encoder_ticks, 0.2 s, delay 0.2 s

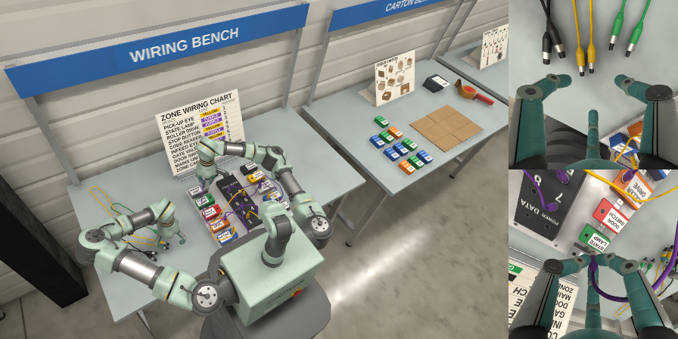R joints 88 15 -75 84 -139 128 107, 535 -36 169, 0 3 -100, -9 100 3, 8, tips 0 -12 146, 10 6 146, -11 6 146. L joints 106 41 -120 121 -113 79 37, 420 196 65, 0 0 -100, 95 -30 0, 74, tips 0 44 147, 39 -22 146, -39 -22 147. Torso joints 374. Base. Camera -242 334 1332, 49 -40 -77, -54 -84 9
3046,2220,1196,3003,463,3507,3268,8,0,-12,146,10,6,146,-11,6,146,3251,2515,678,3423,766,2948,2469,74,0,44,147,39,-22,146,-39,-22,147,374,0,0,2048

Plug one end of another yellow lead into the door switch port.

2983,2234,1180,3008,421,3470,3333,0,0,3,138,-11,-6,132,10,-6,133,3250,2516,678,3423,766,2947,2469,74,0,44,147,39,-22,146,-39,-22,147,373,0,0,2048
